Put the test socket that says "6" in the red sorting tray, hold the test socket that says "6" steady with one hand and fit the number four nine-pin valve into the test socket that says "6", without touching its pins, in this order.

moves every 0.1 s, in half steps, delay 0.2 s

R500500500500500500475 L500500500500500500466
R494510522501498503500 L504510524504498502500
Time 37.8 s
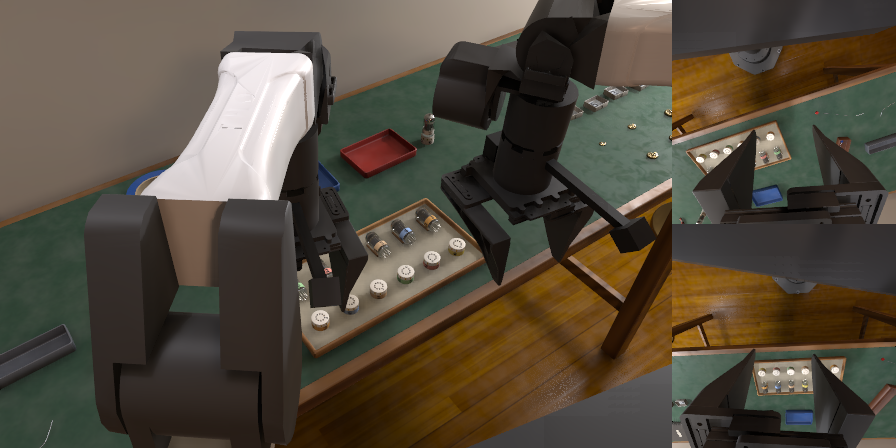C544 R550619359499600500407499463075 L493619344499600501407500464075

R486528556505496509500 L509526560508494502500
R477540593507492517500 L515542594512490503500
R473546620512490521500 L521550617514488502500
R467546633516490526500 L524552625516488503500
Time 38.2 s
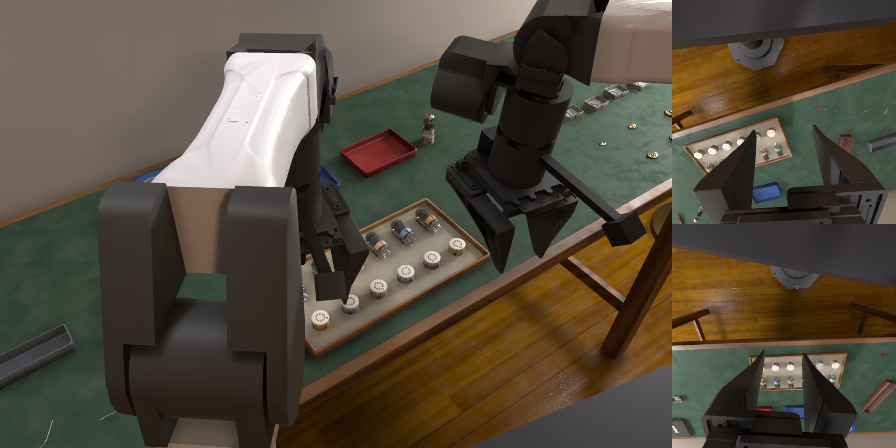C544 R549621365494600502408495462050 L494622351499600504408500462075

R460540638522490528500 L525550628518488504500
R460538638525488527500 L526552626516488503500
R463538637526488524500 L526554626515486501500
R463538642529490523500 L529562625515486501500
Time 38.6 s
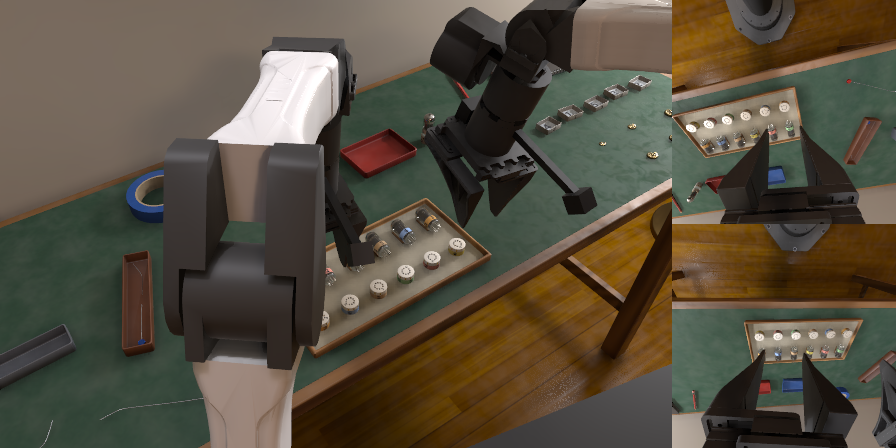C544 R542629391476596514412485454050 L498632374496599515411503454041

R463536642532492522500 L530566621514488502500
R464536643533492518500 L526570602513490502500
R466536644534492517500 L520576574508492502500
R469538643536492513500 L509576536502494501500
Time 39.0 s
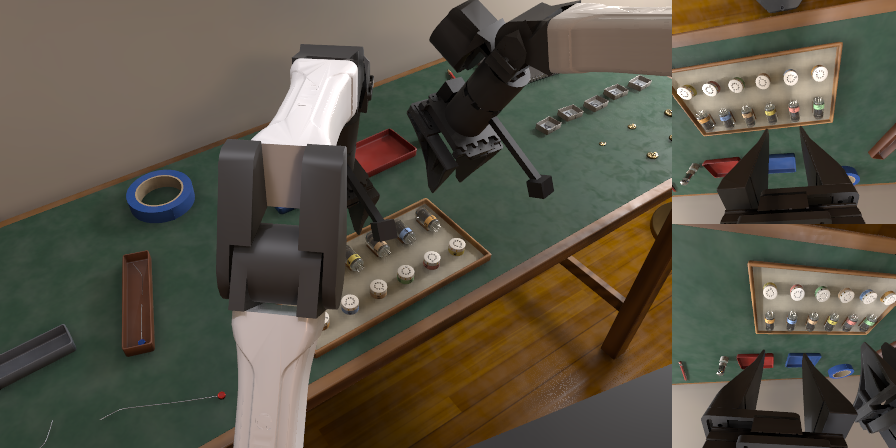C544 R536636417462587530418483446050 L503642398495597525415509448041

R472540642538494509500 L504570511497496501500
R471542639539496508500 L501550498496498503500
R470546636537498507500
R471556619527500504500
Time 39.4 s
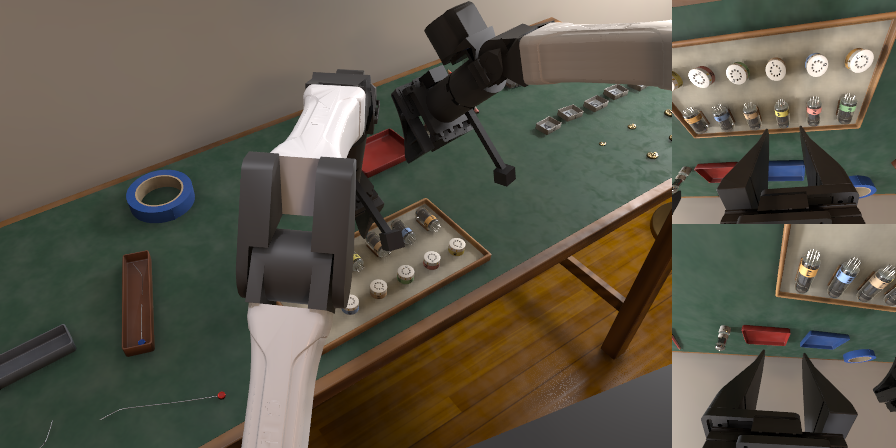C544 R530643444454575548421491439050 L505654405494596527417510445041

R473568593513500500500
R479566566506500496500
R486556547
R496542527
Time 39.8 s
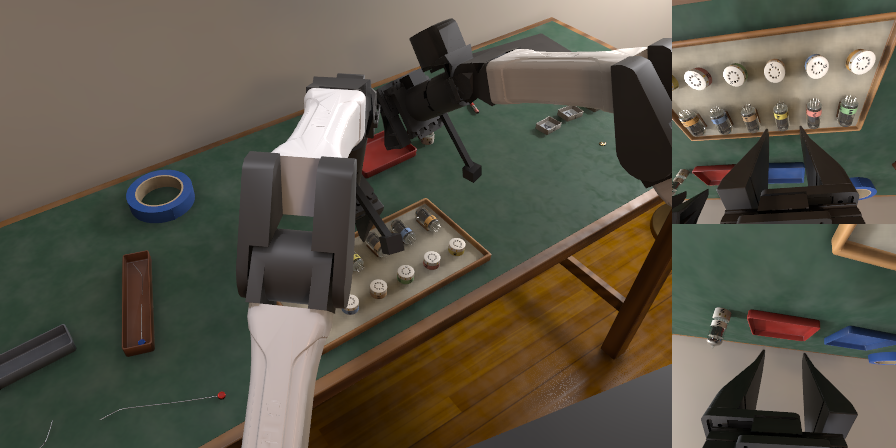C544 R523653464451565558422498437050 L505655404494596527417510445041

hold
R507522503
hold
hold
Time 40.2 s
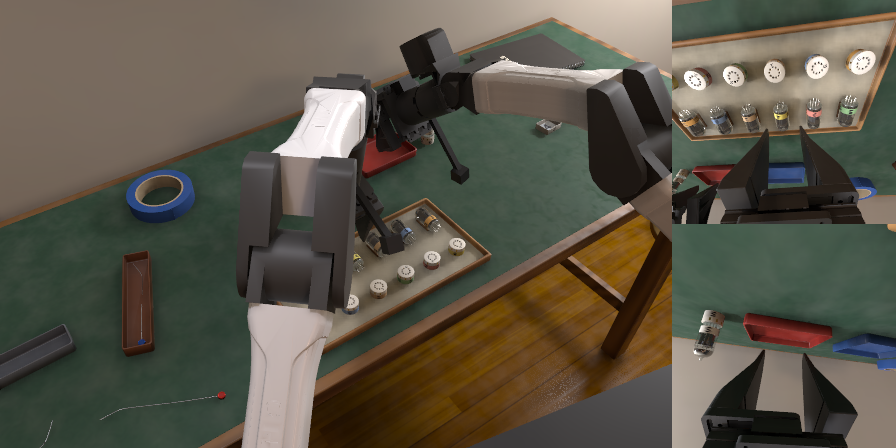C544 R521657469451564559422498437050 L505655404494596527417510445041

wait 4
R498528508499500502500 L496530500497498501500
R489540514498498508500 L493538505499498502500
R491558509497496505500 L495542511501498503500
R502566501498494499500 L489542513504496502500
R505542494497496496500 L489544513504496502500
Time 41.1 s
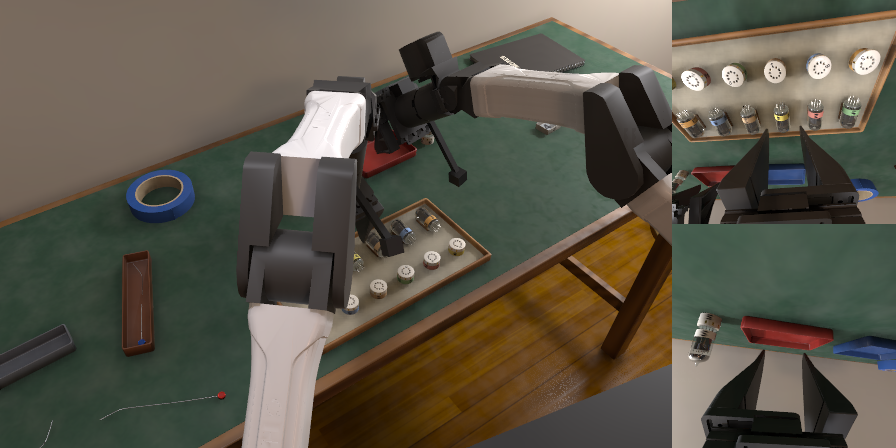C544 R520659470449563559423497437050 L504657405494596527417510445041

R506514487495498496500 L487544509
R506492478492502494500 L488538506
R508478470489506490500 L488536501
R513486455482510487500 L489534499499498502500
